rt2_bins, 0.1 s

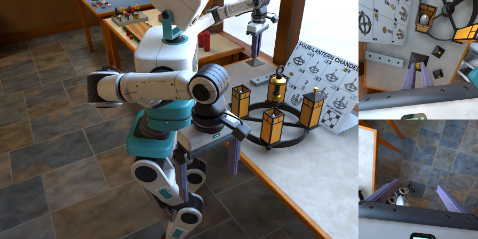R 234 -619 1145, 0 0 -100, -77 -64 0, 128. L 401 341 1020, 0 1 -100, -53 -85 0, 16. Base. Camera 264 -1138 1701, -14 80 -59, 99 13 -5

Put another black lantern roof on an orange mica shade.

0 128 128 128 128 128 128 0 143 119 131 128 128 128 254 128 128 128
